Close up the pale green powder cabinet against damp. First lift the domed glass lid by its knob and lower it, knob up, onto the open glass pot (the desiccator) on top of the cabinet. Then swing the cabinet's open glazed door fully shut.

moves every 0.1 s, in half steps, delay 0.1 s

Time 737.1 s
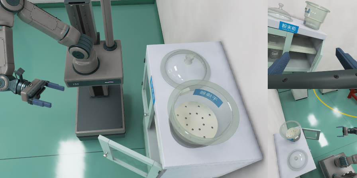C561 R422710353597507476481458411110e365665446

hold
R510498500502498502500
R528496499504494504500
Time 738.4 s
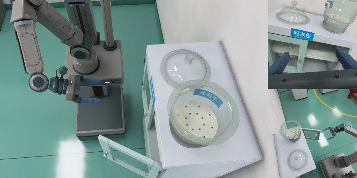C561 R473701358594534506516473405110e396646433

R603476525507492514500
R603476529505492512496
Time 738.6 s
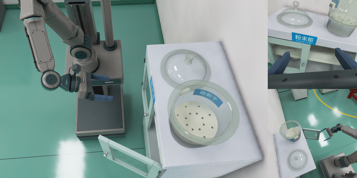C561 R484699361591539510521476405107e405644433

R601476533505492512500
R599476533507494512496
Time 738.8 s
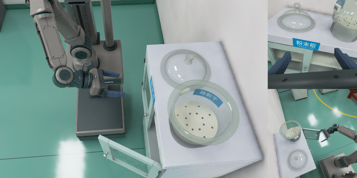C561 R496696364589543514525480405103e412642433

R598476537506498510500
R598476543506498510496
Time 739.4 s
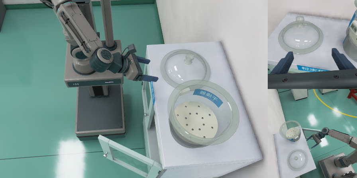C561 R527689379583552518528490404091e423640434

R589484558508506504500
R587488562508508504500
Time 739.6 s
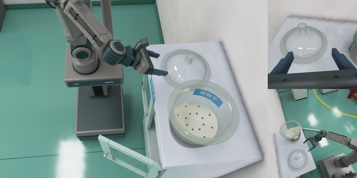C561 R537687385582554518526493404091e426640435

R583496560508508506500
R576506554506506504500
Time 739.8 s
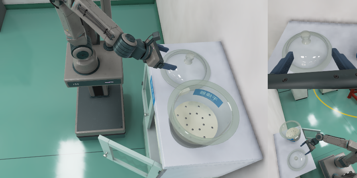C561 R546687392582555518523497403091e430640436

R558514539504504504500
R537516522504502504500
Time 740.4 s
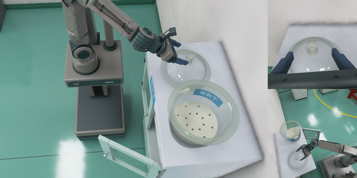C561 R556690398580557518521500402091e438640439

hold
R508510502
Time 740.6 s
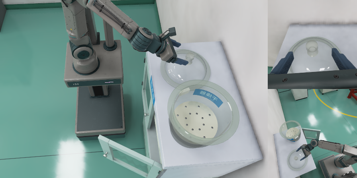C561 R556690398580557518521500402091e438640439

R518518505
R532530507
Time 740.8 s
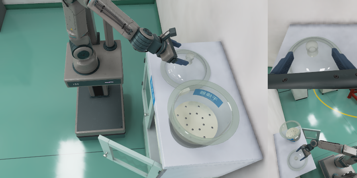C561 R558692399580557518521500402091e441640439

R540536510
R542536510
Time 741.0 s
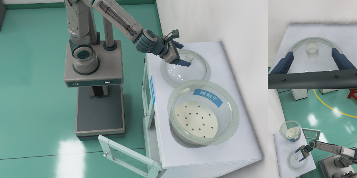C561 R562696400580557518521500402091e447641441

R538528510
R530520507
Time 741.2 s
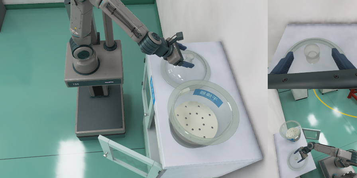C561 R566699401580557518521500402091e452642443

R522514505500498500495
R512508503
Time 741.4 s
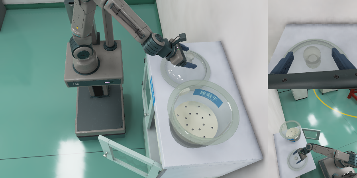C561 R569701401580557518522500402086e456643444

R508504502500500500460
R504500502500500500460
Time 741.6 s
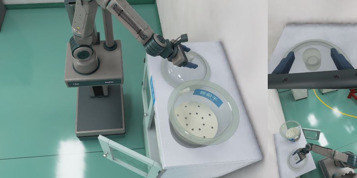C561 R570701402580557518522500402056e457643444

R502500502500500500460
R500500500500500500460
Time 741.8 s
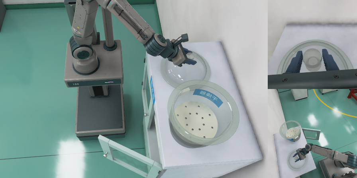C561 R570701402580557518522500402041e457643444

R500500500500500500460
hold
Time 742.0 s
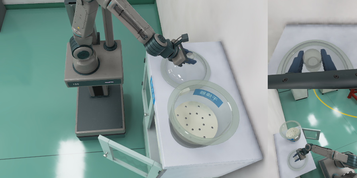C561 R570701402580557518522500402039e457643444

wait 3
R500486500
R500468500500502500500
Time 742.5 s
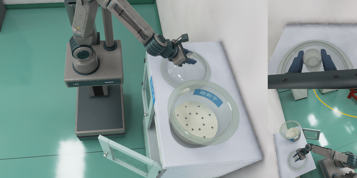C561 R570701402580558518522500402039e457643444

R498438498
R494414498500504496500
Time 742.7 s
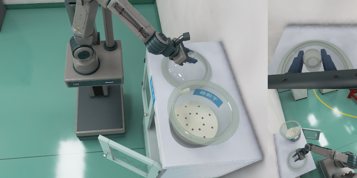C561 R571696402579558518521500402039e456643444

R494392498500506496500
R496386498500508498500
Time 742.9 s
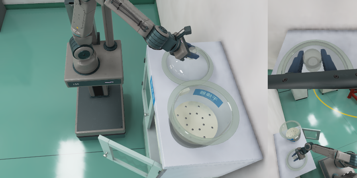C561 R570686402580557516519500402039e452642444

R496384496500510498500
R496386492498512498500
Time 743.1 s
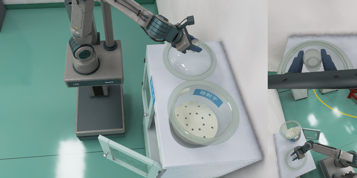C561 R570674401581558513515501401039e451641444

R497386486498516498500e498498500
R497388480500520498500e510502500
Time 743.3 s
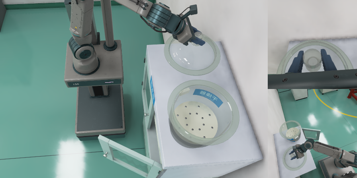C561 R570662400581558508509500400039e450641445

R496400464500524498500e524506505
R494414448498526498500e538510506
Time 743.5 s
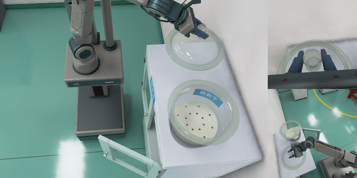C561 R570651396581558500500500400039e453642445

R495432426498526498500e548514498
R492450408500526498500
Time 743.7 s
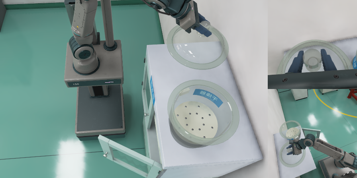C561 R570644389581558492490500400039e459643445

R491468393500524498500
R489480391498522498500
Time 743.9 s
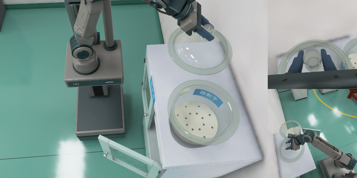C561 R569641377580558485481501402039e466646442

R489488391498522498500
R487494391498522498500
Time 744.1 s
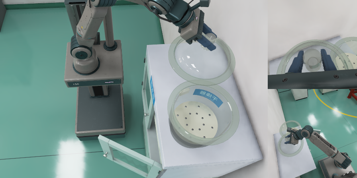C561 R569641365579558479473501404039e472649437

R487498391498520498500
R487500391498520498500
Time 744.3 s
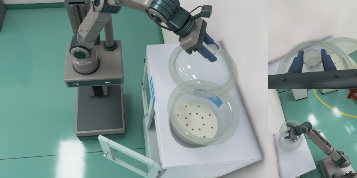C561 R568641353577557472466500406039e477652430

R487502393498520500500
R487504395498518500500
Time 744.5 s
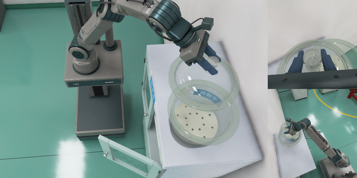C561 R567642341575558466459500409039e480656421

R488504407500516498500
R489502425500512498500
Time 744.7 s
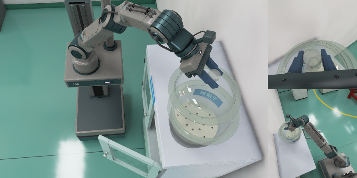C561 R566644330572558462453500411039e482661411

R492498452498508498500
R493498472
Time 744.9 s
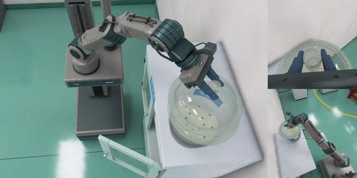C561 R565645323571557460451500413039e481665403

R494494490
hold
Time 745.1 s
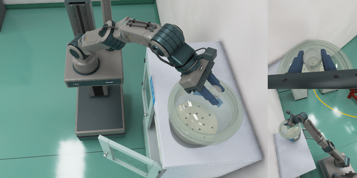C561 R565645321571557459450500413039e481666400

hold
hold
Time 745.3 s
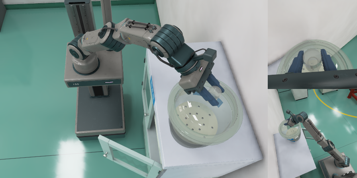C561 R565645321571557459450500413039e481667400

hold
hold
R494492506
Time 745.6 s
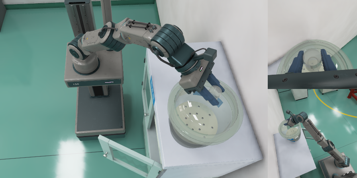C561 R565645322571557459450500413039e481666400

R492490506
hold
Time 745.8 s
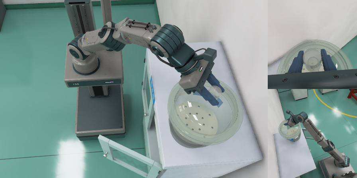C561 R565645322571557459450500413039e481666401

hold
hold
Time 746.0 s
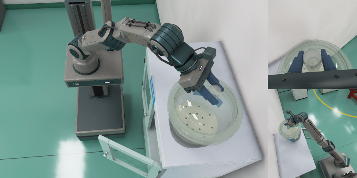C561 R565645322571557459450500413039e481666400

hold
R502500506
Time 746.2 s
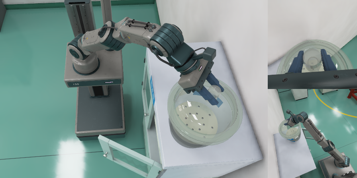C561 R565645322571557459450500413039e481666400

R506508504
R506514506
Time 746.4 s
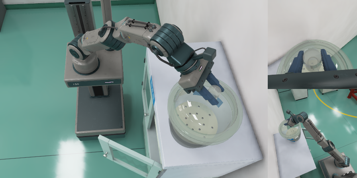C561 R566646322572557459450500413039e482666403

R498516506
R494514506e501486530
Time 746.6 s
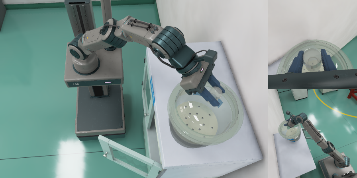C561 R567648322572557459451500413039e483664407

R494510504e497490520
R496508502e499492514
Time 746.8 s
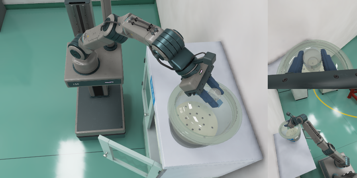C561 R567651322571557459450500413039e483663409

R496506504e499494512
Re500498508
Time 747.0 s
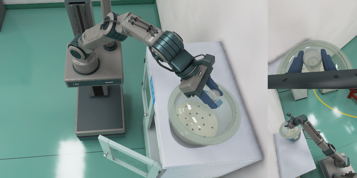C561 R567651322572557459450500413039e483662411

hold
hold
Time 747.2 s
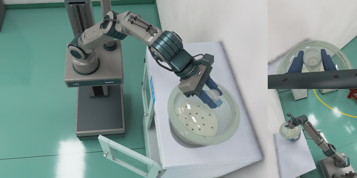C561 R566651322572556459450500413039e483662411

R500508500500500502537
hold
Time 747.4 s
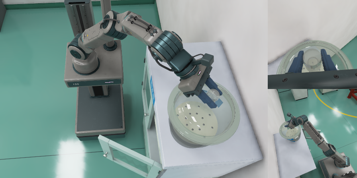C561 R566651322572556459450500413039e483662411

R500504500
hold
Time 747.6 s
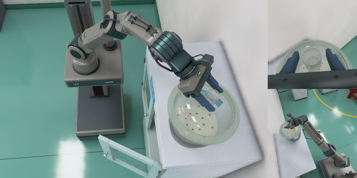C561 R566652322571557459450500413076e483662411

R498500500
R488496505
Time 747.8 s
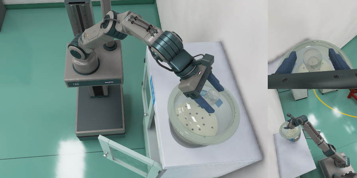C561 R566652322571557459450500413076e483662411

R475488515
R457480528
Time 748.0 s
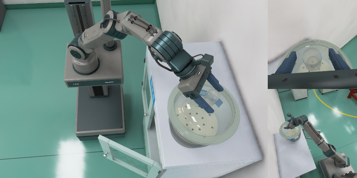C561 R565652323571557459450500413076e482660414

R440476535
R434480537
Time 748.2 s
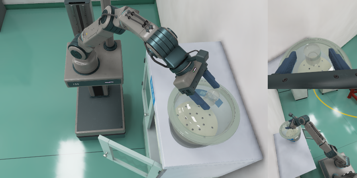C561 R560649326571557459450500413076e479656421

R438486535
R455492526e458470536
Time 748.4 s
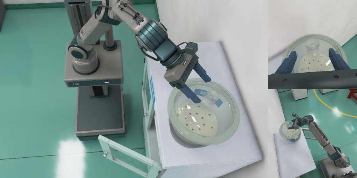C561 R552647330572556459450500413076e474651427

R471496517
R486500507
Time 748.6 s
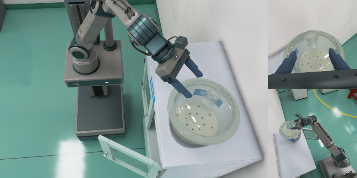C561 R548646333572556459450500413076e470649430

R496500502
R500500500502500500500
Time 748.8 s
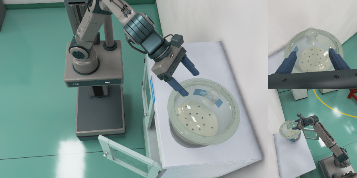C561 R547646334571557459450500413076e469649430

hold
hold
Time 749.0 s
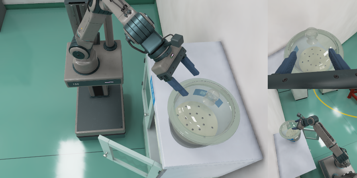C561 R547646333571557459450500413076e469649430

hold
hold
R502500500
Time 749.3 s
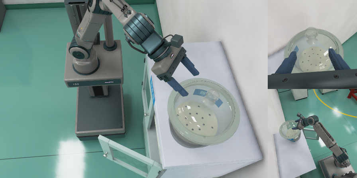C561 R547646334571557459450500413076e469649430

R502502498
hold
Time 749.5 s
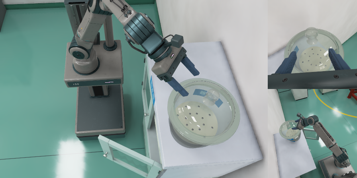C561 R547647333571557459450500413076e470649430

hold
hold
R486508495502500502500
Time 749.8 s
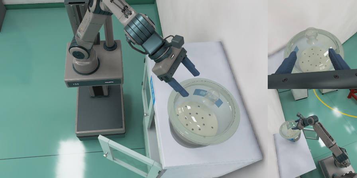C561 R547647333571557459450500413076e470649429

R470520489504500502500
R447534480506500502500
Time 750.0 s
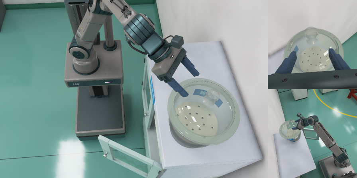C561 R545648333571558460450500413076e469648429

R429546473508500504493
R419558470510500504500
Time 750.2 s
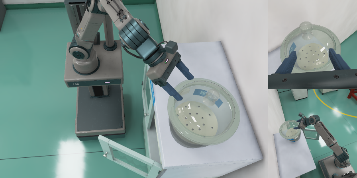C561 R539652330570559461450502413076e466647429

R417566468510500504483
R417568470508500504500e468490491
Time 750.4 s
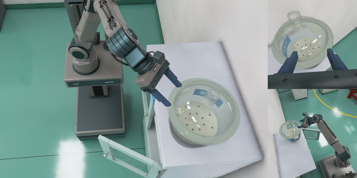C561 R530659327569562463450505413058e463646429

R417568472506500502488
R417570472506500502500
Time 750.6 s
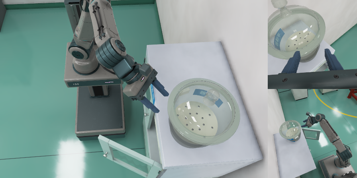C561 R521667323569564465450506414046e459645428

R419574472508500502487
R421576474508500500500
